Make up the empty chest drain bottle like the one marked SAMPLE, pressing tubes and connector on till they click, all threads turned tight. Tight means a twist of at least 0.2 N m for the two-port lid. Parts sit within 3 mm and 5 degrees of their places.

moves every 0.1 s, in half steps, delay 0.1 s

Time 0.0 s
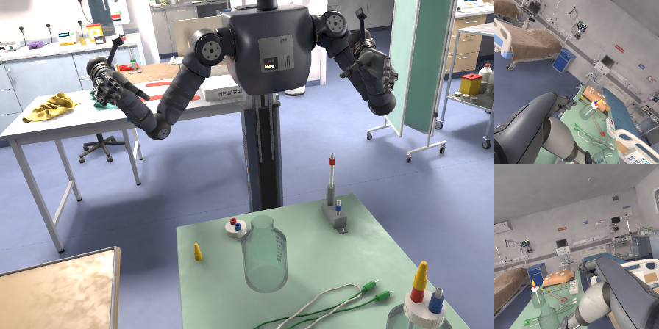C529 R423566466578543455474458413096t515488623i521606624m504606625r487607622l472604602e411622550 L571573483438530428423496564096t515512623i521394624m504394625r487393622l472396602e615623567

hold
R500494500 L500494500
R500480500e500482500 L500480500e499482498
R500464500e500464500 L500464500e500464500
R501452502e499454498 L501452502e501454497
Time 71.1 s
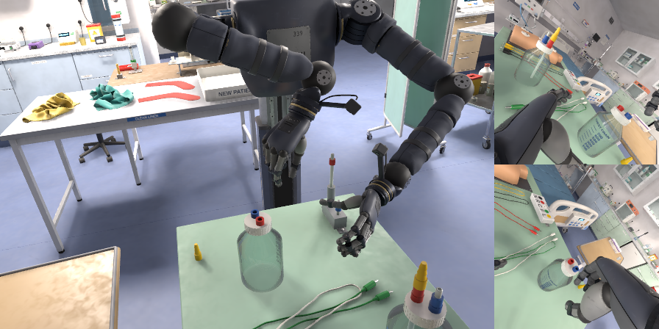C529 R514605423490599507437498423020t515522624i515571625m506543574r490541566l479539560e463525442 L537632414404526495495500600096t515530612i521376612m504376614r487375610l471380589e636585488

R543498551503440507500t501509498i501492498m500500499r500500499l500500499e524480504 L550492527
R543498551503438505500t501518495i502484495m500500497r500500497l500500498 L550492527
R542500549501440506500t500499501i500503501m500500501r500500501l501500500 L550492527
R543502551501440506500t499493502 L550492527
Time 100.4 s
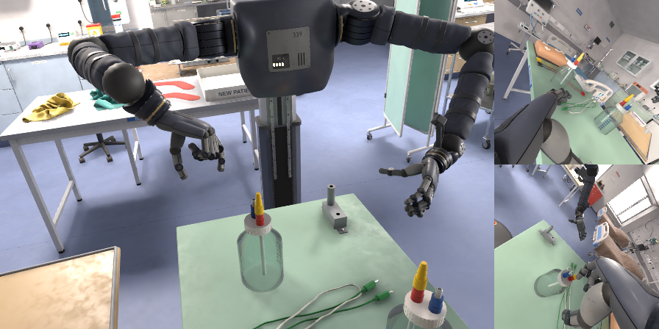C529 R467591410508598481598495519040t515509624i515584625m506544574r490541565l478539558e399542478 L578628435404526496496500600096t515530612i521376612m504376614r487375610l471380589e657565509

hold
hold
hold
hold
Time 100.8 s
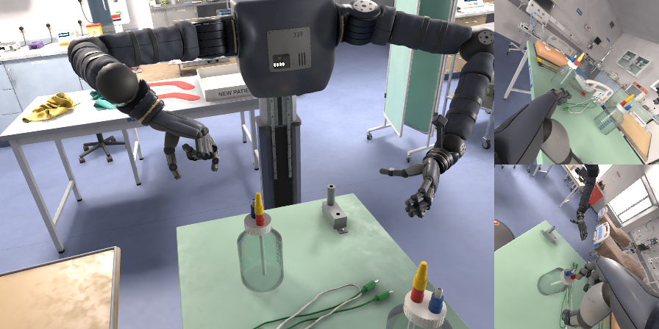C529 R466591411508598482598496519040t515509624i515584625m506544574r490540566l479539560e398542479 L578628435404526496496500600096t515530612i521376612m504376614r487375610l471380589e657565509

hold
R500500500
hold
hold
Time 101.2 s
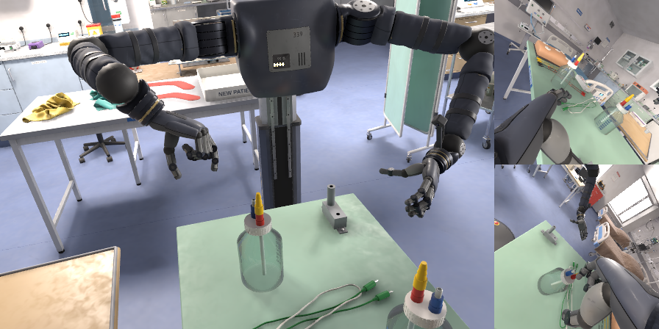C529 R465591411508598482598496519040t515509624i515584625m506544574r490540566l479539560e398542479 L578628435404526496496500600096t515530612i521376612m504376614r487375610l471380589e657565509

hold
hold
hold
hold
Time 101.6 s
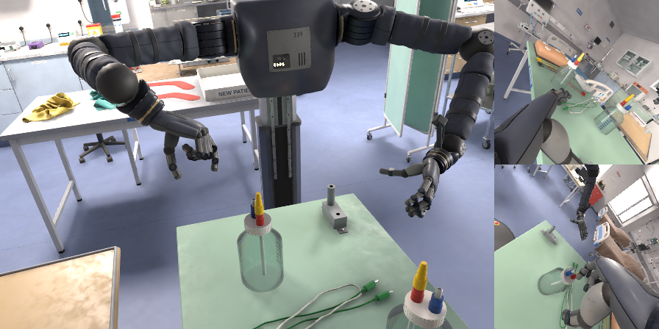C529 R465591411508598482598496519040t515509624i515584625m506544574r490540566l479539560e398542479 L578628435404526496496500600096t515530612i521376612m504376614r487375610l471380589e657565509

done
